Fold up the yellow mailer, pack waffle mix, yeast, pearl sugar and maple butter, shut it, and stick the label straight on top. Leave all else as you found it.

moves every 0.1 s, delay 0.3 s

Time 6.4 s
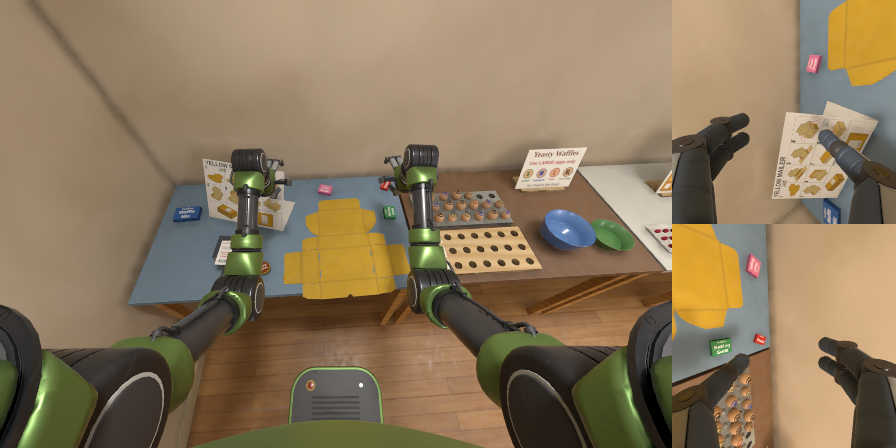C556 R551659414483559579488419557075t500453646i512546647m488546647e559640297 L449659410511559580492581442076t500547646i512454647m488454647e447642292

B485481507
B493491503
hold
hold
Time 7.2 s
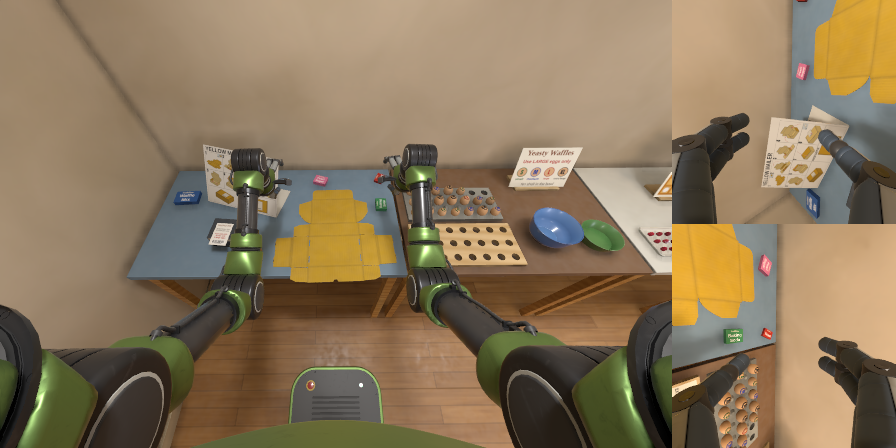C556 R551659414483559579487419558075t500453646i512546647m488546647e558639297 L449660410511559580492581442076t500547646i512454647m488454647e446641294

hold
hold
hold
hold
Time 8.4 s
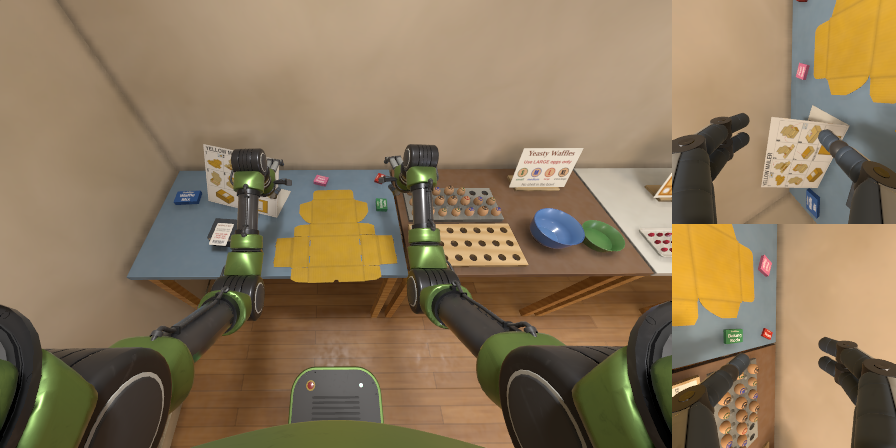C556 R551659414483559579488419557075t500453646i512546647m488546647e557640297 L449659410511559580492581442076t500547646i512454647m488454647e446642294

R500525499e500524502 L500525499e500524502
R500530499e500527501 L500530499e500527501
R500532499e500528501 L500533499e500528501
R500532499e500528501 L500533499e500528501
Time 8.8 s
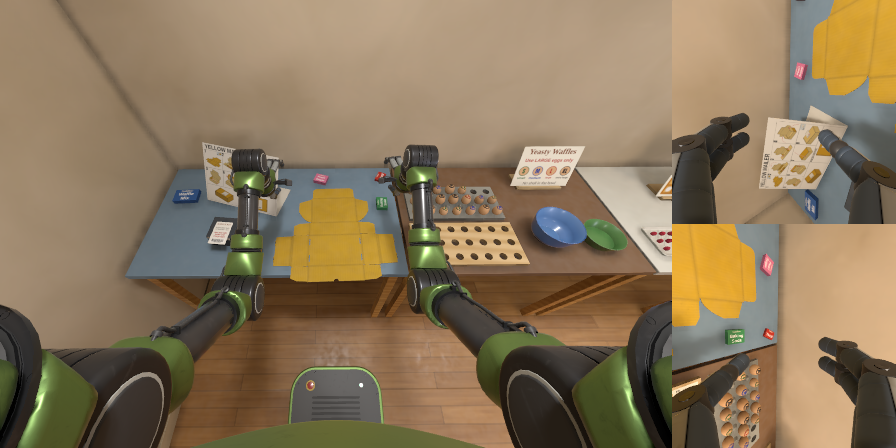C556 R551659414483559579488419558075t500453646i512546647m488546647e558641297 L449659410511559580492581442076t500547646i512454647m488454647e446643294

R500530499e500528501 L500531498e500528501
R500529498e500528501 L500529498e500528501
R500527498e500527502 L500527498e500527502
R500527498e500527502 L500527499e500527502
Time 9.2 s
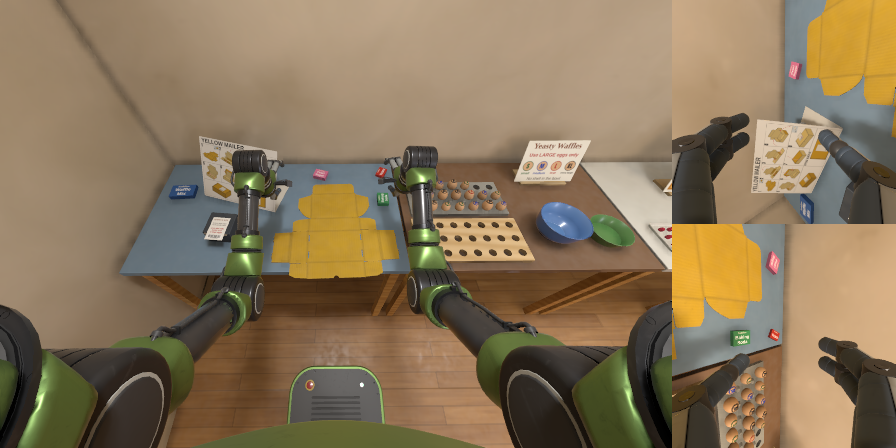C556 R551661414483559579488419558075t500453646i512546647m488546647e557641297 L449661410511559580492581442076t500547646i512454647m488454647e446643293

R500526499e500527502 L500526499e500527502
R500528499e500527502 L500528499e500527502
R500527499e500527502 L500527499e500527502
R500527499e500527502 L500527499e500527502
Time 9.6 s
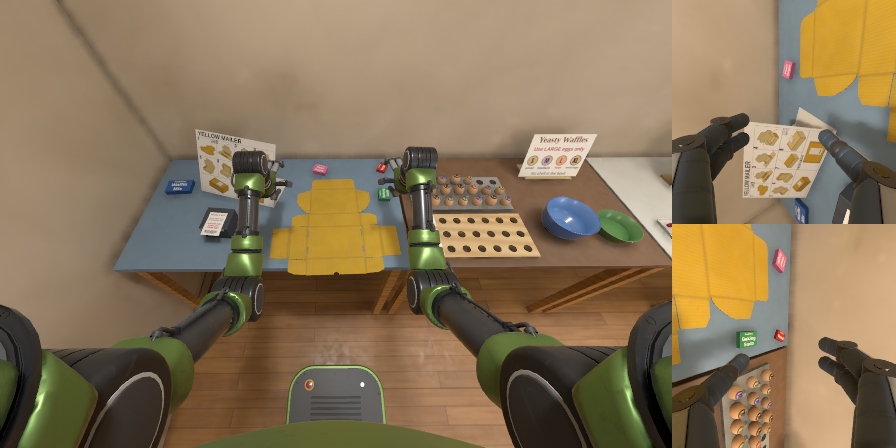C556 R551661414483559579488419558075t500453646i512546647m488546647e557641297 L449661410511559580492581442076t500547646i512454647m488454647e446643293

R500527499e500527502 L500527499e500527502
R500526499e500527502 L500526498e500527502
R500527499e500527502 L500527498e500527502
R500528499e500527502 L500528499e500527502
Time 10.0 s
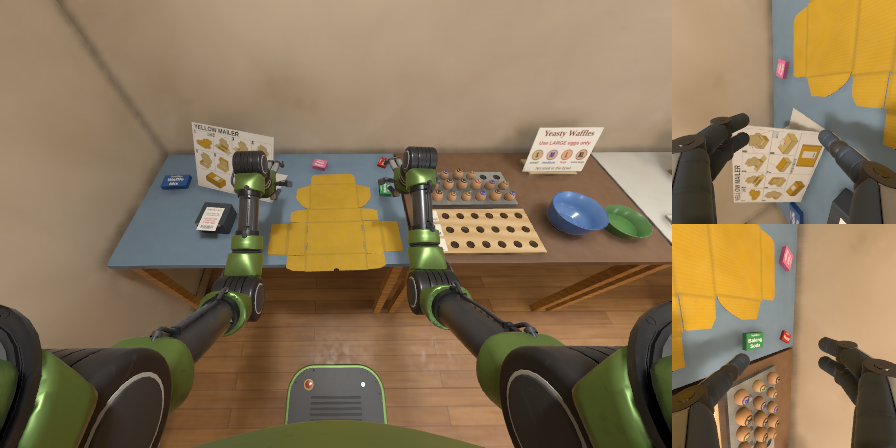C556 R551661414483559579488419558075t500453646i512546647m488546647e557640297 L449661410511559580492581442076t500547646i512454647m488454647e446642293

R500528499e500527502 L500529499e500527502
R500528499e500527502 L500528499e500527502
R500527499e500527502 L500527499e500527502
R500527498e500527502 L500527499e500527502
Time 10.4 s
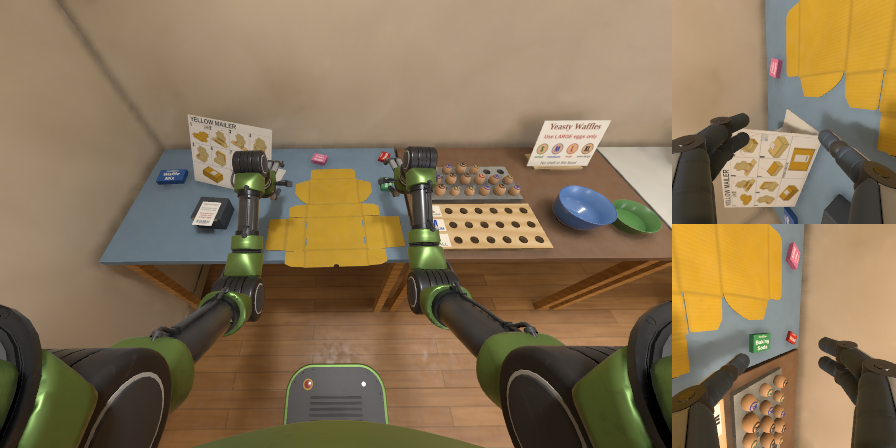C556 R551661414483559579488419558075t500453646i512546647m488546647e557641297 L449661410511559580492581442076t500547646i512454647m488454647e446643293

R500526498e500527502 L500526499e500527502
R500527498e500527502 L500526499e500527502
R500527499e500527502 L500527499e500527502
R500526499e500527502 L500526499e500527502
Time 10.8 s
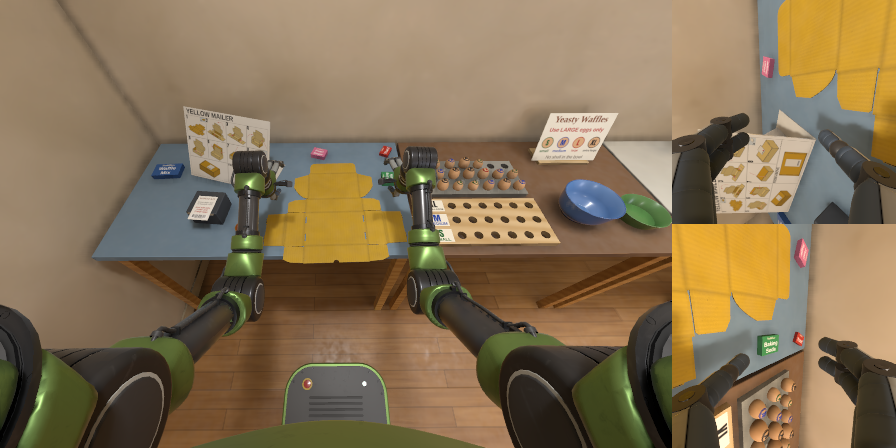C556 R551661414483559579488419558075t500453646i512546647m488546647e557640297 L449661410511559580492581442076t500547646i512454647m488454647e446642293

R500523499e500526503 L500523499e500527503
R500517499e500522503 L500517499e500523503
R500511499e500515503 L500511499e500515503
hold
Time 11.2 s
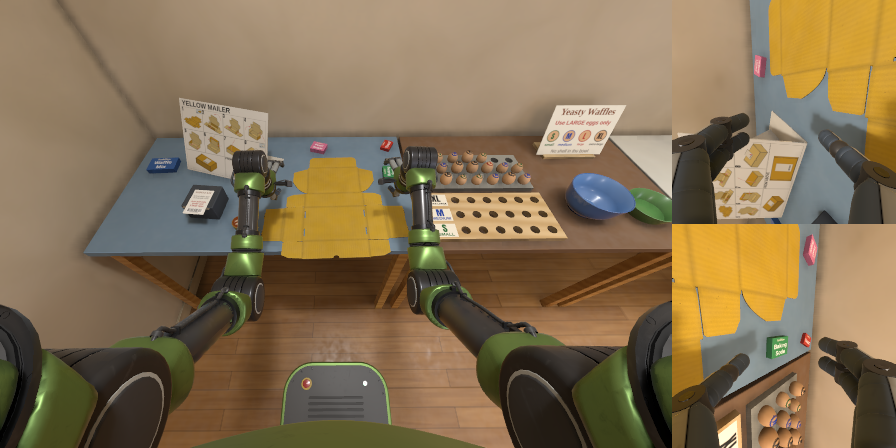C556 R551661414483559579488419558075t500453646i512546647m488546647e557641297 L449661410511559580492581442076t500547646i512454647m488454647e446643294

hold
hold
hold
R499511502 L499511502
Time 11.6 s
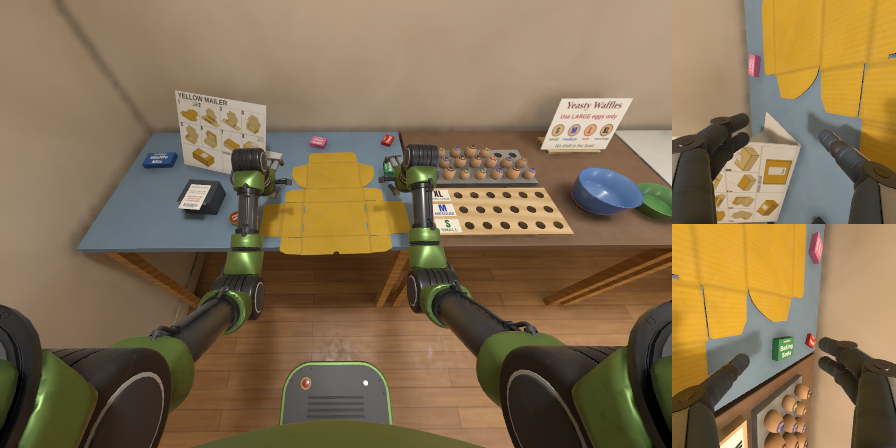C556 R551659414483559579488419557075t500453646i512546647m488546647e557639298 L449659410511559580492581442076t500547646i512454647m488454647e446641294

R499523506 L499522506
R498535508 L499534508
R499541507 L499540507
R499539504 L499539504
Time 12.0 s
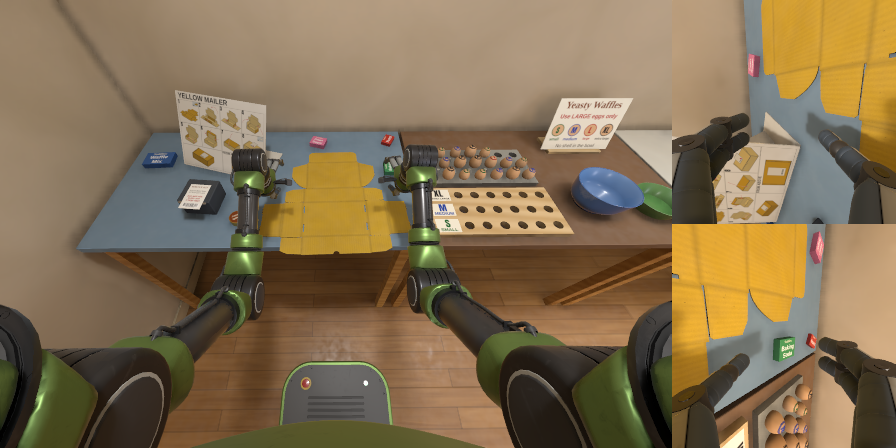C556 R551661415483559579488419557075t500453646i512546647m488546647e557639298 L449662411511559580492581442076t500547646i512454647m488454647e446641294

R500534500 L499534500
R500522492 L500522493
R500512483 L500512485
R501504473 L501504475
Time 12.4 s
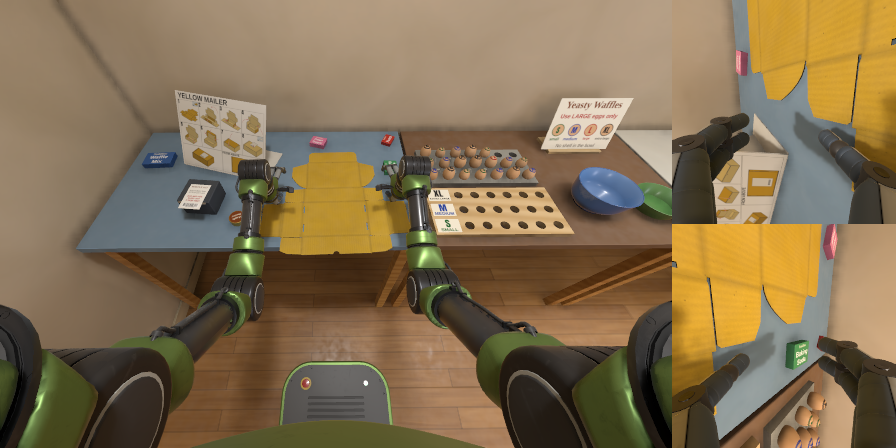C556 R550674417483559579488419558075t500453646i512546647m488546647e557640297 L449674413511559580492581442076t500547646i512454647m488454647e446642293

R501502465500501500500 L501501468500501500500
R502501460t500497500 L502501463
R502501458500502500500 L502501462t500503500
R502501457t500496500 L502500461500501500500
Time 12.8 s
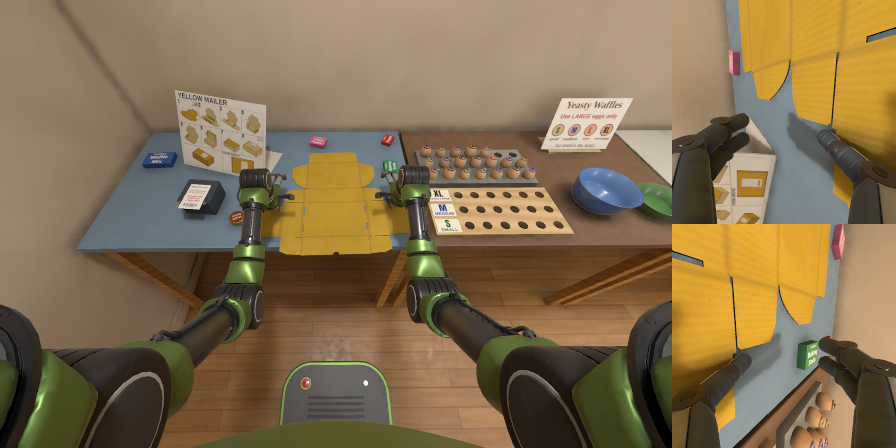C556 R551676410483559579488419557073t500456646i512546647m488546647e557644291 L449676407511559580492581442074t500545646i512454647m488454647e446645288

R502501458t500495500 L502500462t500504500
R501501462500501500500 L502500466500502500500
R501499468t500494500 L501499472t500504500
R501493482 L501493485t500505500
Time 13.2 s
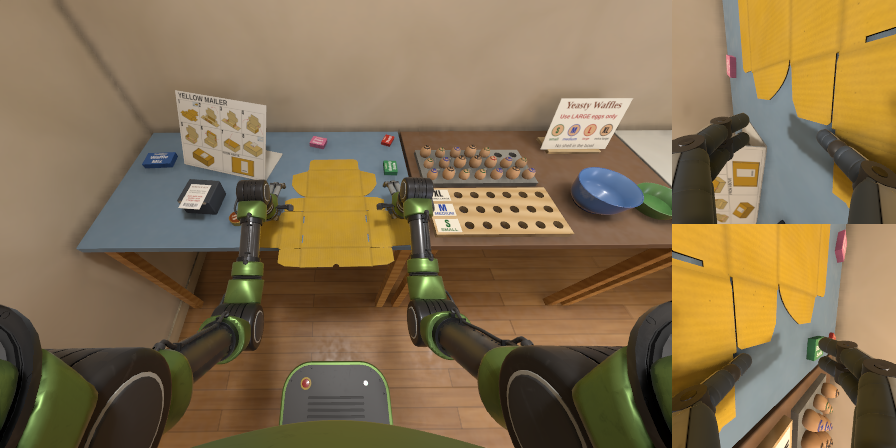C556 R551676400484559580488419557073t500456646i512546647m488546647e557649283 L450676398512558580491581442074t500545646i512454647m488454647e446649280

R500484495t500494499 L500484497
R500471504t500495499 L500471505
R500461507t500500499 L500461507t500499500
R500459506t500503500 L500459505t500498500
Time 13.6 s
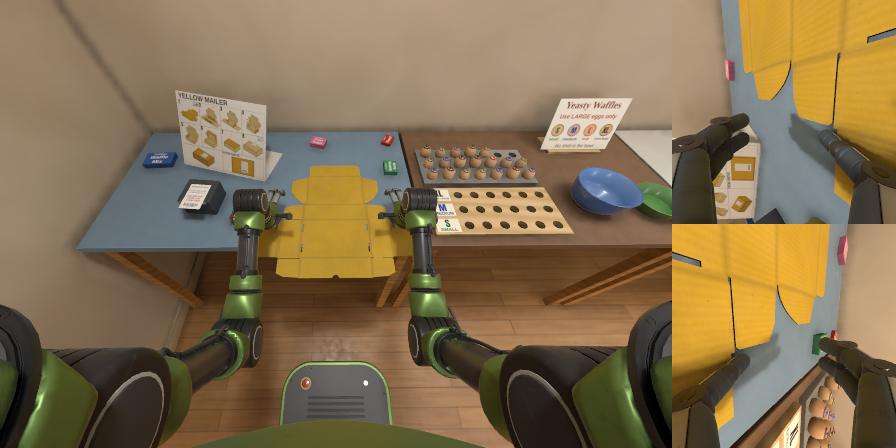C556 R552675391485559580489419558078t500451646i512546647m488546647e557652274 L450675390513559580490581442078t500549646i512454647m488454647e446652273

R500464504 L500464503t500497500
R500475502 L500475502
Lt500499500
hold
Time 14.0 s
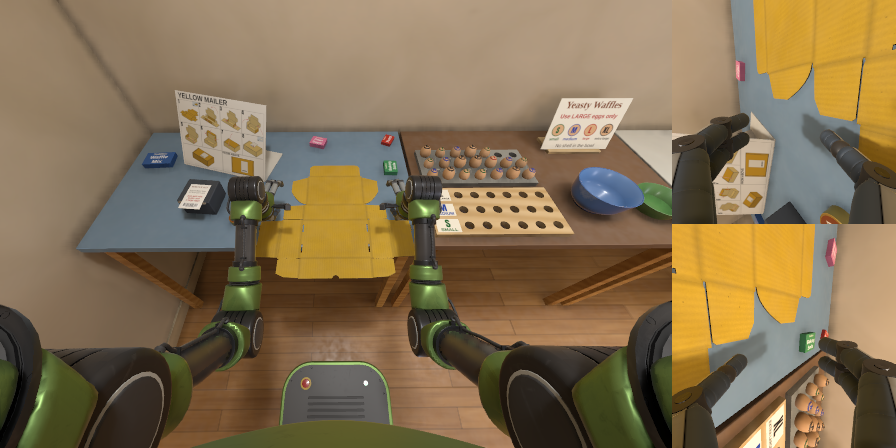C556 R551665393485559580489419558077t500451645i512546647m488546647e557651278 L450665392513559580490581442077t500548646i512454647m488454647e446651277

hold
hold
R504498497502490502500t500505501i500496500m500496500 L509500485501500500500t500496500i500504500m500504500
R508497495505479504500t500513501i500488500m500488500 L519502469503500499500t500488500i500512500m500512500
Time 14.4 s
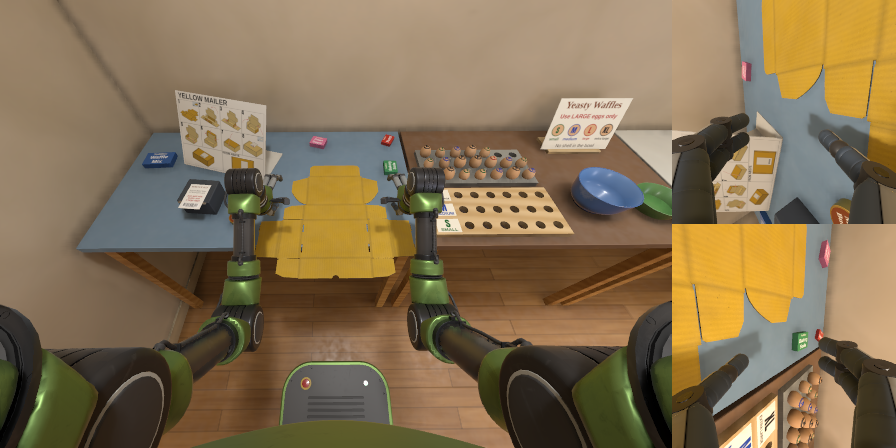C556 R551660394485559580489419558076t500452645i512546647m488546647e557649281 L450660393513559580490581442076t500547646i512454647m488454647e446650280

R513496493509465506500t500512500i500488500m500488500 L531505449506500499500t500488500
R515496493512454508500t500512500i500488500m500488500 L540506435508500499500t500488500i500512500m500512500
R517495493514448508500t500508500i500492500m500492500 L545507426510500498500t500488500i500512500m500512500
R516495494514446509500t500509498i500494499m500494499 L547508422512500498500t500498500i500501500m500501500
R515495495513450508500t500503500i500497500m500497500 L547509421513500497500t500491497i500507498m500507498
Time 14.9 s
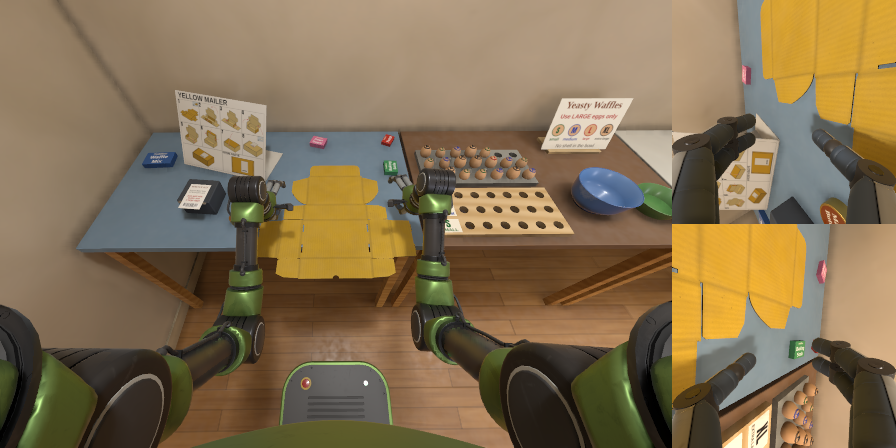C556 R553660392464553576480416549054t500464646i512535647m488535647e562650280 L456661383514556582491583445055t500536646i512465647m488465647e448654266

R513495495511458507500t500506499i500495499m500495499 L547509421514500497500t500496500i500504500m500504500
R509495495508472504500t500516495i500487497m500487497 L547508421514500497500t500496500i500505500m500505500
R505496496505485502500t500503500i500498500m500498500 L547508421514501497500i500501500m500501500
Rt500510497i500491498m500491498 L548510422513501498500t500487496i500510497m500510497
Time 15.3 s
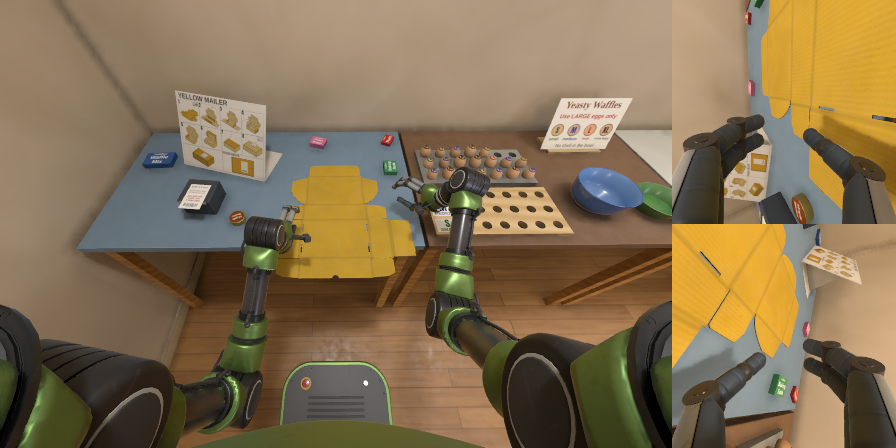C556 R557658391423539551468408522039t500472645i512528646m488528646e571644288 L471664360514545588493589456037t500527645i512473646m488473646e445657237

Rt500492503i500504502m500504502 L550514425513501498500t500499500i500502500m500502500
L556522435511501498500t500493498i500506499m500506499
R499500500 L563530446510501497500t500506502i500497502m500497502
L568539458
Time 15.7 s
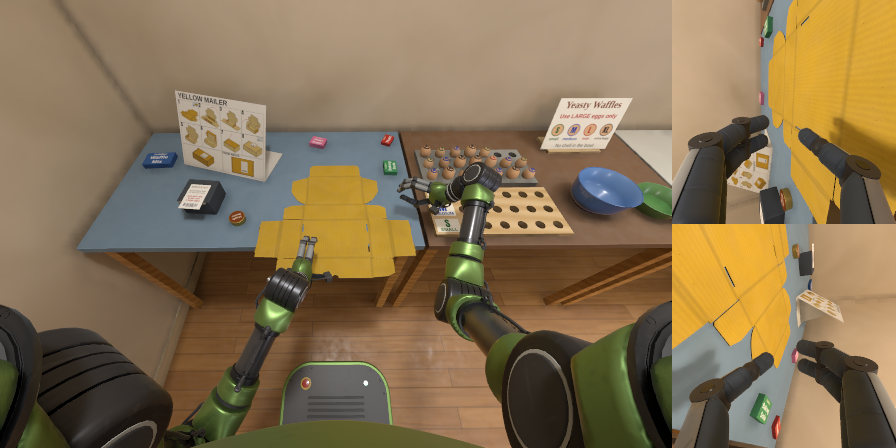C556 R558657390414534538468406511023t500481643i512521645m488521645e573642291 L484666339514533593495594468028t500522644i512477646m488477646e433654221

Ri500501500m500501500 L568544469i500497501m500497501
L556544486502501499500
L539540502
L521528508500501500500
